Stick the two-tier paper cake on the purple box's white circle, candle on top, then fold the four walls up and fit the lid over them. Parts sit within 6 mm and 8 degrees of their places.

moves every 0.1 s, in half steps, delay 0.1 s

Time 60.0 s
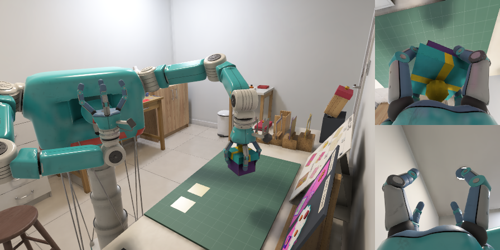C518 R437521412500400500462500592092t500447623i552500623m500552623r447500623e373562382 L542593425500600500499500400082t500547623i542500623m500452623r456500624e529518494

L539594507
L531592506
L521582503
L513566501
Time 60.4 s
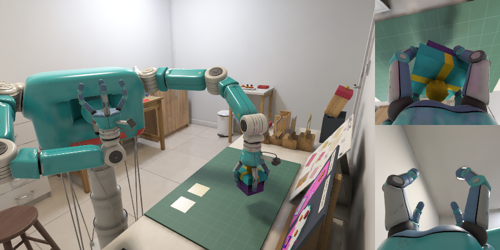C518 R437521412500400500462500592092t500447623i552500623m500552623r447500623e373562382 L552616426500600500500500400082t500547623i542500623m500452623r456500624e529531490

L507548503
L502536503
L498522501
L498512501
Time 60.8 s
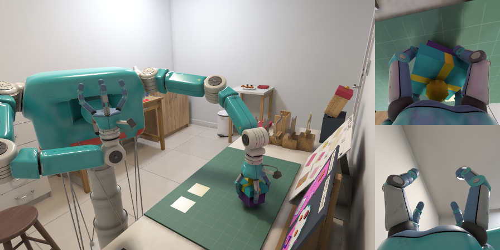C518 R437521412500400500462500592092t500447623i552500623m500552623r447500623e373562382 L553626427500600500500500400082t500547623i542500623m500452623r456500624e527540487

L498504501
hold
hold
hold
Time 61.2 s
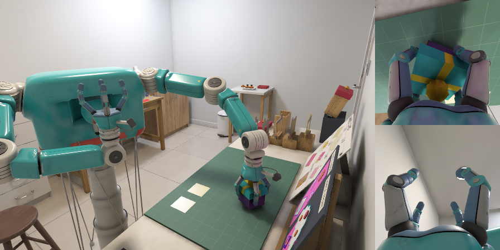C518 R437521412500400500462500592092t500447623i552500623m500552623r447500623e373562382 L553628426500600500500500400082t500547623i542500623m500452623r456500624e527541486

L498500501
L500502500
L498504501
L499504503
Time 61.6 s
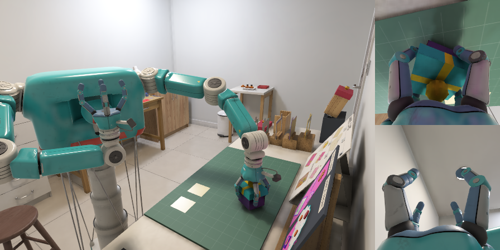C518 R437521412500400500462500592092t500447623i552500623m500552623r447500623e373562382 L553629426500600500500500400082t500547623i542500623m500452623r456500624e527542486

L499506503
L500504500
L500504500
L498504501
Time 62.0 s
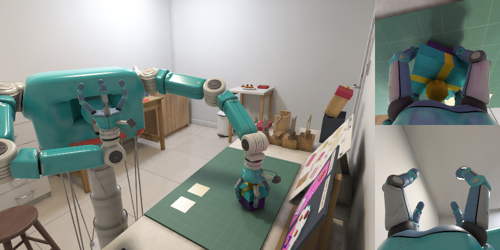C518 R437521412500400500462500592092t500447623i552500623m500552623r447500623e373562382 L553631426500600500500500400082t500547623i542500623m500452623r456500624e526543485

L498504501
L498504501
L498496501
hold
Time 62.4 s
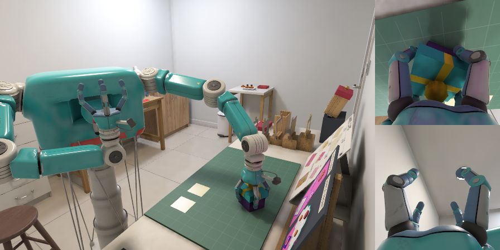C518 R437521412500400500462500592092t500447623i552500623m500552623r447500623e373562382 L553632426500600500500500400082t500547623i542500623m500452623r457500624e526544485

hold
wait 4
Li498500500r502500500
Li501500500r499500500
Lt500502500i502500500m500498500r498500500
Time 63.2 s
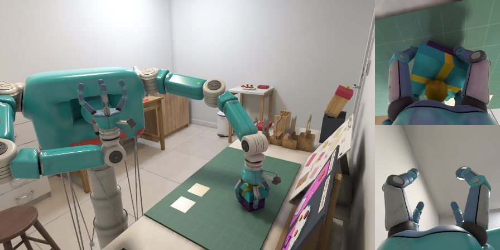C518 R437521412500400500462500592092t500447623i552500623m500552623r447500623e373562382 L553632426500600500500500400082t500547623i542500623m500452623r457500624e526544485

Lt500504500i503500500m500496500r497500500
Lt500505500i504500500m500495500r496500500
Lt500509500i513500500m500491500r489500500
Lt500509500i515500500m500490500r486500500
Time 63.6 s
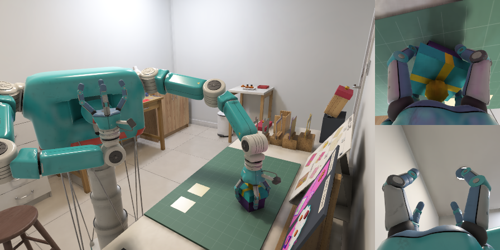C518 R437521412500400500462500592092t500447623i552500623m500552623r447500623e373562382 L553632426500600500500500400090t500551623i545500623m500448623r453500624e526544485

Lm500494500r489500499
hold
hold
hold
Lr499500500
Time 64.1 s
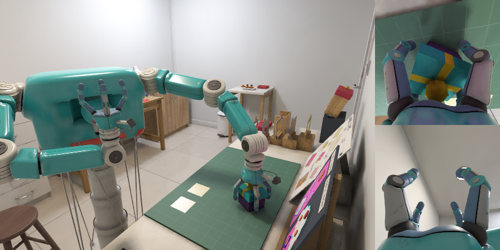C518 R437521412500400500462500592092t500447623i552500623m500552623r447500623e373562382 L553632426500600500500500400105t500559623i559500623m500441624r441500623e526544485

L498498501
hold
L498490501
L499476503
L499456503
L499438503
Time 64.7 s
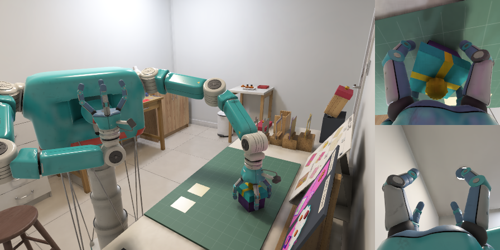C518 R437521412500400500462500592092t500447623i552500623m500552623r447500623e373562382 L553630426500600500500500400105t500559623i559500623m500441624r440500623e527542486

L498418501
L498402501
L498402501
L499418503
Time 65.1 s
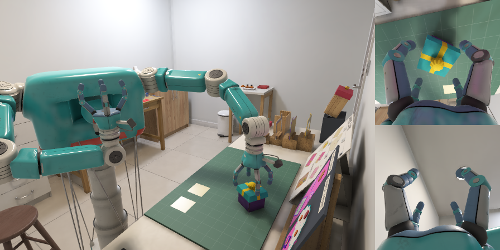C518 R437521412500400500462500592092t500447623i552500623m500552623r447500623e373562382 L553613426501600499499499400105t500559623i559500623m500441624r440500623e529532490

L499440503
L498462501
L498478501
hold
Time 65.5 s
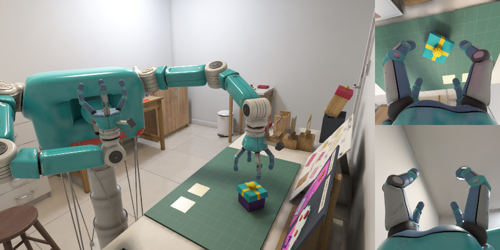C518 R437521412500400500462500592092t500447623i552500623m500552623r447500623e373562382 L553600426501600500500500400105t500559623i559500623m500441624r440500623e530525493

hold
hold
hold
hold
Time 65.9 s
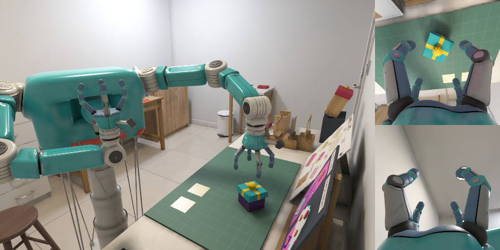C518 R437521412500400500462500592092t500447623i552500623m500552623r447500623e373562382 L553599426500600500500500400105t500559623i559500623m500441624r440500623e530525493

hold
hold
hold
hold
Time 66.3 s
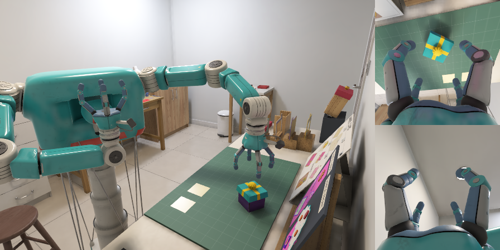C518 R437521412500400500462500592092t500447623i552500623m500552623r447500623e373562382 L553599426500600500499500400105t500559623i559500623m500441624r440500623e530525493

hold
hold
hold
hold
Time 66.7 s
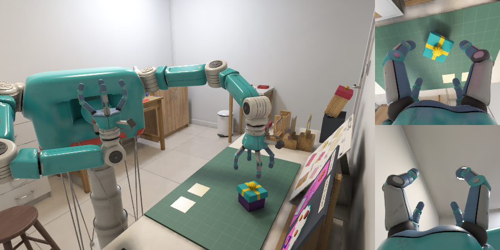C518 R437521412500400500462500592092t500447623i552500623m500552623r447500623e373562382 L553599426500600500499500400105t500559623i559500623m500441624r440500623e530525493

done
